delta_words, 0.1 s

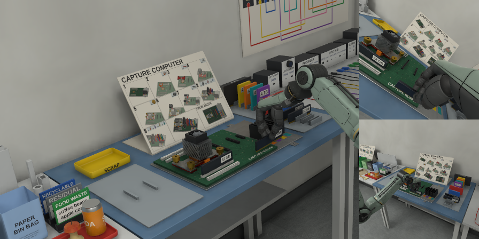R 221 616 1396, -9 99 11, -64 -14 76, 2, tips 19 45 148, 30 66 150, 9 66 149, -13 52 68. Base. Camera 1493, -4 36 93, 99 11 0

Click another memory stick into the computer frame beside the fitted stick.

R left 41 up 2 near 32 tipleft 1 close 2t502515495i498493497m499495498r500500500 B500500500
